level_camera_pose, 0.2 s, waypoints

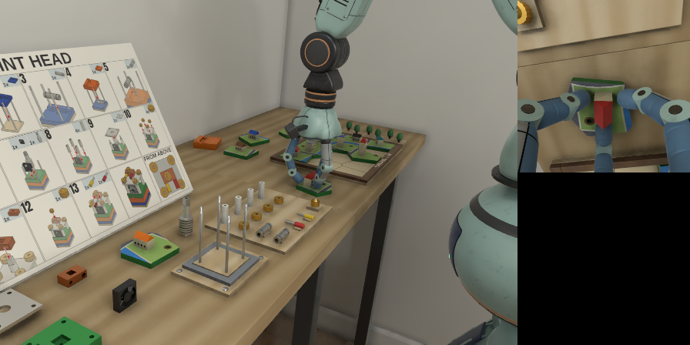R 131 355 905, 0 100 -1, -37 1 93, 32, tips 0 -24 147, 21 12 147, -21 12 147. Base. Camera 380, 2 36 93, 100 -7 0
R533589476500600499463501593032t500500500i500500500m500500500 B500500500

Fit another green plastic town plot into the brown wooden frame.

R533589476500600499463501593025t500505500i495497500m505497500
